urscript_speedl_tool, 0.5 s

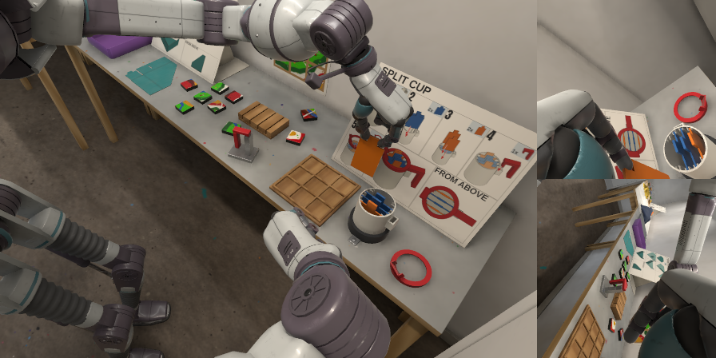R 80 511 303, 47 70 53, -69 -8 72, 25, tips 21 26 153, 22 90 155, 9 55 93. L 233 501 548, 10 97 21, -84 -3 54, 8, tips 21 -37 153, 24 -77 155, 9 -55 79. Base. Camera 746, 0 76 65, 100 0 0

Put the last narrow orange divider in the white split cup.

speedl(in_tool([0.000, 0.000, 0.000, 0.00, 0.00, 0.00]), a=5) # right
rq_move(201) # right
set_thumb([0.000, 0.000, 0.000]) # right
set_index([0.000, 0.000, 0.000]) # right
set_middle([0.000, 0.000, 0.000]) # right
speedl(in_tool([0.040, -0.119, -0.013, 0.05, 0.00, 0.25]), a=5) # left
rq_move(255) # left
set_thumb([0.000, 0.000, 0.000]) # left
set_index([0.000, 0.000, 0.000]) # left
set_middle([0.000, 0.000, 0.000]) # left
set_base([0.000, 0.000, 0.000])
